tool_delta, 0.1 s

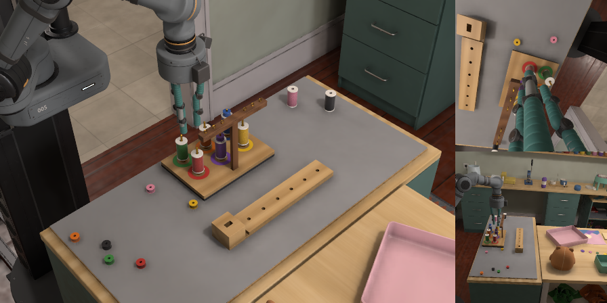R -109 907 1104, 0 100 0, -98 0 -21, 29. Camera 1136, -1 67 74, 100 2 0

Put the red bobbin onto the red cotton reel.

R531522519499500500500
